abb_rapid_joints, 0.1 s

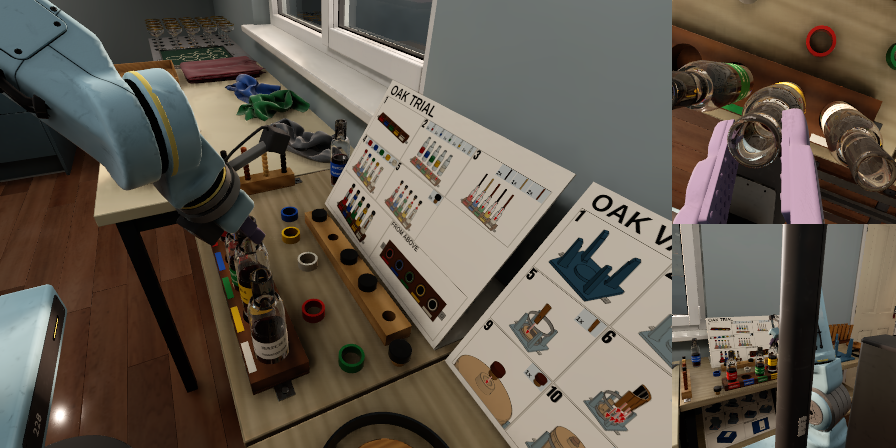R joints -17 15 -41 119 39 50 77, 516 -70 190, 43 25 -87, 51 -86 0, 25. Torso joints 406. Base. Camera 460 -444 477, 33 73 -60, 91 -41 1
MoveAbsJ [-16.9,14.8,-40.6,118.6,39.3,49.9,77.3], vmax, fine, tool0;
g_MoveTo 25.3;
Set_torso [405.6];
Set_base [0.0,0.0,0.0];

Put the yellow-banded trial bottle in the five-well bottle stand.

MoveAbsJ [-16.6,15.2,-40.3,119.1,40.6,48.8,76.3], vmax, fine, tool0;
g_MoveTo 0.0;
Set_base [0.0,-0.2,0.0];
